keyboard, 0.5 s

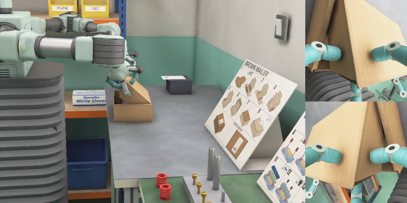R -96 406 1639, 23 79 57, -69 54 -48, 44, tips 0 -31 132, 26 14 132, -25 15 132. L -109 406 1807, 32 79 -52, 76 -54 -35, 46, tips 0 31 133, 28 -15 133, -26 -15 133. Base. Camera 1288, 1 27 96, 100 -2 0

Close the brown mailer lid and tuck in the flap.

R> a12 f25 s6 k13 e7 l12 x18 index 1 1 1 L> a13 f26 w3 i15 q7 l9 x19 thumb 0 -2 -1 index 0 1 0 middle 2 1 -1
